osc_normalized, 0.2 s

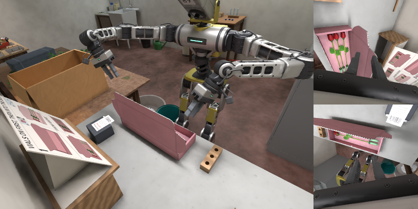R 531 -245 1137, -15 33 -93, 34 -87 -37, 30. L 513 204 1076, 56 -32 -77, 77 -13 62, 30. Base. Camera 955 456 1535, -56 -55 -62, -64 77 -11

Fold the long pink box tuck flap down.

[0.024, -0.025, -0.054, 0.111, 0.202, -0.388, 0.46, 0.123, 0.092, -0.110, -0.130, 0.397, 0.043, 0.46, 0.000, 0.000, 0.000]
